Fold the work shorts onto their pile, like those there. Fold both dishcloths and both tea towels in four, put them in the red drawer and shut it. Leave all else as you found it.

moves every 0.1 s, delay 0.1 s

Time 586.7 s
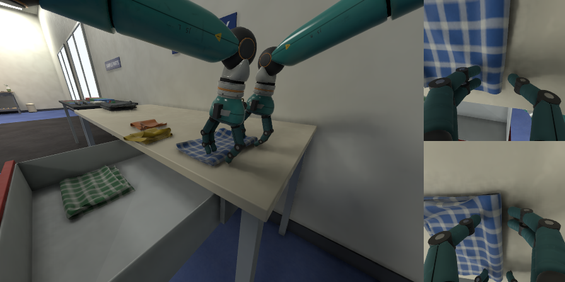C520 R534541369489599510573515433044t500469646i512530646m488530647e581458305 L504541337488599510572516433044t500531645i512470647m488470647e447468297 E494520

hold
hold
R498501502499500499500t500505500i500495500m500495500 L498501502499500499500t500495500i500506500m500505500
R497501503498500498500 L497502503498500498500
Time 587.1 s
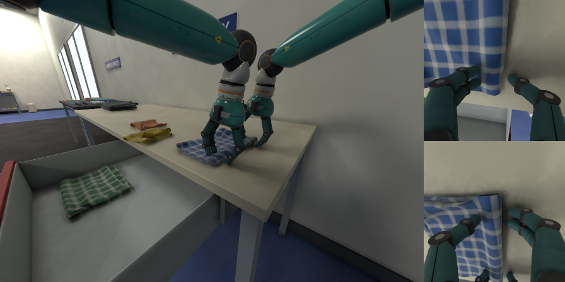C520 R533542369489599510573514433042t500470646i512529646m488529646e580459306 L504541338489599510572515433041t500530645i512471647m488471647e446468297 E494520

R496502503497500497500t500505500m500495500 L496502504498500497500i500506500m500505500
R497501503t500505500i500496500m500495500 L497502503498500497500t500496500i500506500m500505500
R497501502t500505500i500496500m500495500 L497501502499500499500t500496500i500506500m500505500
R498501502501500501500t500505500i500496500m500495500 L497501502501500501500t500496500i500506500m500505500
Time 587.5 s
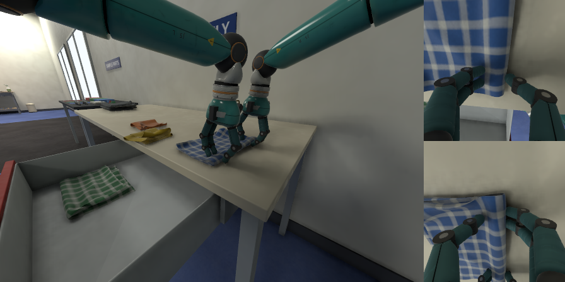C520 R532542370492599507573511432030t500476645i512524646m488523646e576460307 L503542339493599507573510432030t500525645i512478647m488477647e444469297 E494520

R498500502502500502500t500505500i500496500m500495500 L498501503502500503500t500496500i500506500m500505500
R498500502503500503500t500505500i500496500m500495500 L498500503503500503500t500496501i500506500m500505500
R498500502503500504500t500505500i500496500m500495500 L498501502503500504500t500496501i500506500m500505500
R498500502503500504500t500505500i500496500m500495500 L498501502503500504500t500495500i500506500m500505500
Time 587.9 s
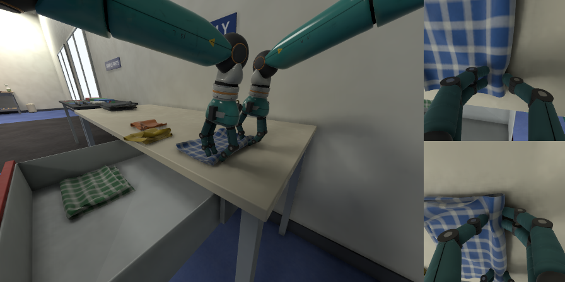C520 R531542371489599510573515433019t500482645i512519646m488517647e577460307 L502542340489599510572515433019t500520646i512485647m488483647e445469297 E494520

R498500503503500503500t500505500i500496500m500495500 L498501502503500503500t500494500i500506500m500505500
R498500503t500505500i500496500m500495500 L497501502t500494500i500506500m500506500
R498499502499500499500t500505500i500496500m500495500 L497501503500500500500t500495500i500507499m500506500
R497499502498500498500t500505500i500496500m500494500 L497500503499500499500t500493499i500508499m500506499
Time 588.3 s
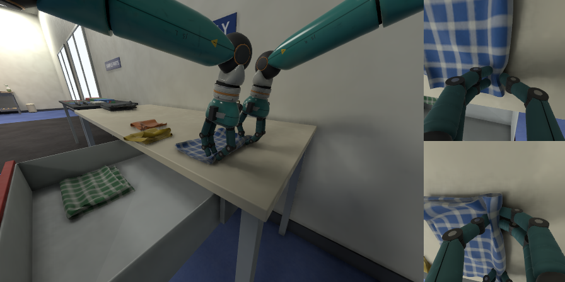C520 R530542372485598513572520433009t500488646i512515646m488513647e579460306 L501542341486598513572519433010t500516646i512490648m488487647e446468297 E494520

R497499502498500498500t500505500i500495500m500493499 L498501502498500498500t500498499i500508499m500507499
R499500502t500506500i500495500m500493499 L499501501498500498500i500508499m500508499
Rt500506500i500494500m500492499 L499501500i500504498
Rt500507499i500493499m500492498 Lm500508499
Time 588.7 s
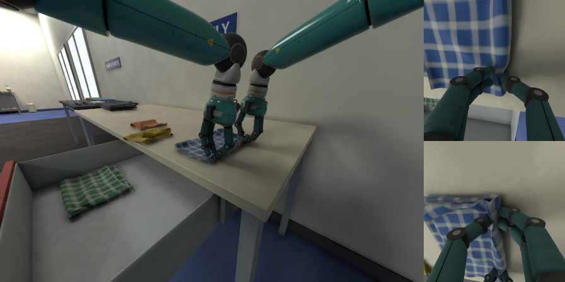C520 R530542372488599511572516433002t500492647i512512648m488510649e576461307 L500541341488599511572516433008t500518647i512494649m488491648e444468297 E494520

Rt500502499i500492499m500495498 Lt500495498i500506498m500504498
Ri500491498 Lt500491497i500509497m500507497
Ri500491498 Lt500487495i500511496m500510495
Ri500491498 Lt500486495i500511495m500510495
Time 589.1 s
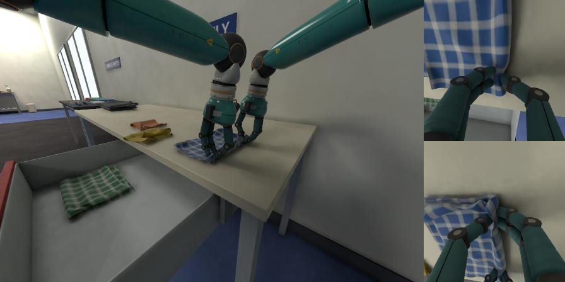C520 R530542372488599511572516433001t500491647i512509648m488510649e576461307 L500541341488599511572516433006t500517646i512495648m488493648e444468297 E494520

Rt500506498i500495498m500494498
Rt500510496i500492496m500491496
Rt500514494i500490495m500488495
R500500501i500489495m500487495
R500497501t500513494 L499499501
R499493501501500501500 L499495501501500501500
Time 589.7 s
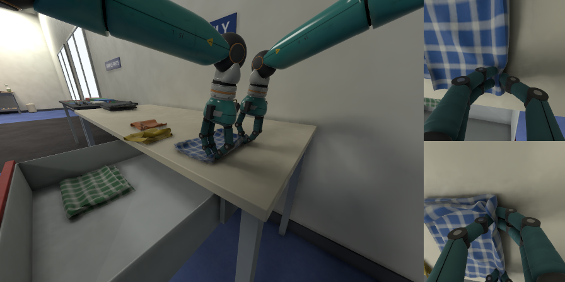C520 R530542372488599511572516433000t500492647i512508648m488510648e576461307 L501541341488599511572516433003t500516646i512497647m488494647e444468297 E494520

R499489502502500502500 L499490501502500502500
R499486503502500502500 L499486501502500503500
R499484503503500503500 L499484501503500503500
R499484502503500503500e506488497 L499485501503500503500
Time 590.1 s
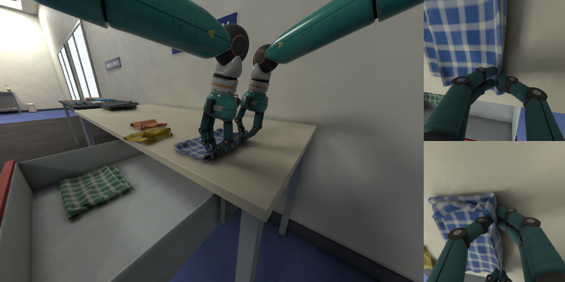C520 R529538373486598513572519434000t500492647i512508648m488509648e577458306 L500537342486598513572520433000t500514646i512497647m488495646e445465297 E494520

R499487501502500502500 L499488501502500503500
R499491501 L499493500
R500497501500500501500 L499497500
R500499501
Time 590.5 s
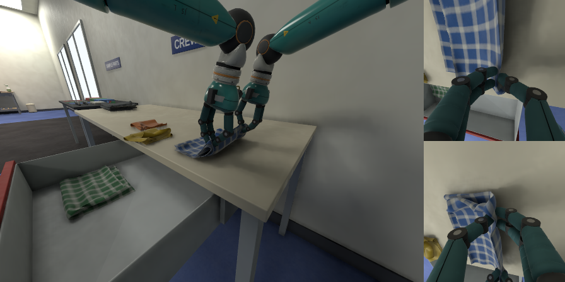C520 R528532374482597516571524434000t500492647i512508648m488509648e579454305 L499532342482597517571524434000t500514646i512497647m488495646e445462297 E494520

hold
hold
hold
B500502498
B499505496
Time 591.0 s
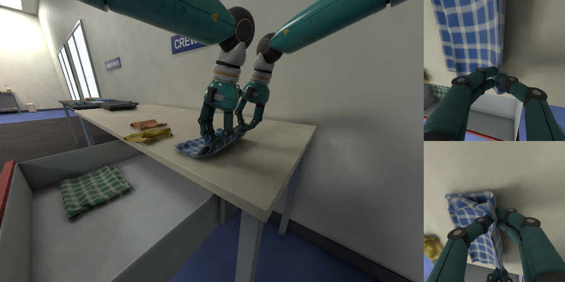C520 R528532374482597516571524434000t500492647i512508648m488509648e579455305 L499532342482597517571524434000t500514646i512497647m488495646e445462297 E494520

B499508494
B499510492
B499512489
B498515487
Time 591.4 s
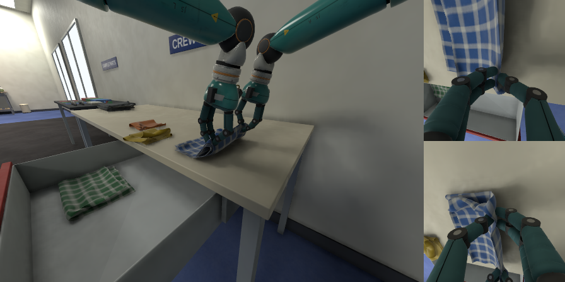C520 R528532374482597516571524434000t500492647i512508648m488509648e580455306 L499532342482597517571524434000t500514646i512497647m488495646e446462297 E494520

B498517486
B498519484
B498521482
B497524480
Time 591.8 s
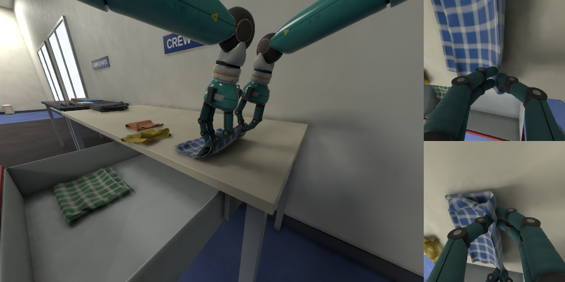C520 R528532374482597516571524434000t500492647i512508648m488509648e580455306 L499532342482597517571524434000t500514646i512497647m488495646e446462297 E494520

B497526478
B497527477
B497529476
B497531474
